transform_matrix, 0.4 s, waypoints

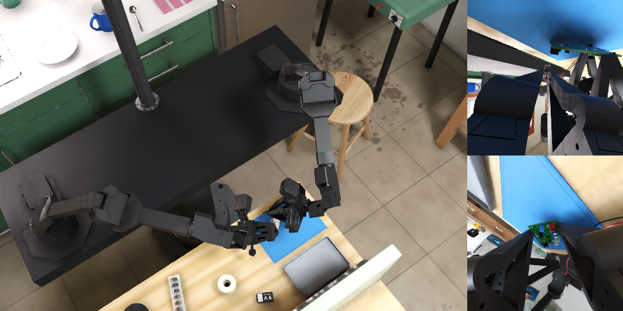R 465 70 25, 7 69 -72, -53 -59 -61, 34. L 418 97 48, -53 -63 -57, 66 -72 19, 5. Camera 821 -232 1362, -42 23 -88, 55 83 -4
right matrix: 0.843 -0.534 0.070 0.465 -0.429 -0.588 0.686 0.070 -0.325 -0.608 -0.724 0.025; gripper: 0.034
left matrix: 0.528 0.664 -0.529 0.418 0.277 -0.724 -0.632 0.097 -0.803 0.187 -0.566 0.048; gripper: 0.005

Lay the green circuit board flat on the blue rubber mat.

right matrix: 0.843 -0.533 0.069 0.465 -0.429 -0.590 0.684 0.070 -0.324 -0.607 -0.726 0.026; gripper: 0.029
left matrix: 0.519 0.682 -0.516 0.423 0.318 -0.714 -0.623 0.097 -0.793 0.159 -0.588 0.043; gripper: 0.000
